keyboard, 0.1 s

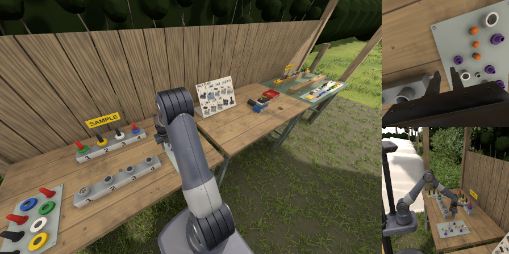R -161 652 535, 0 100 0, 84 0 54, 26. Base. Camera 1579, 0 67 74, 100 0 0

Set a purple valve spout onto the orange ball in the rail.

> d9 f4 w6
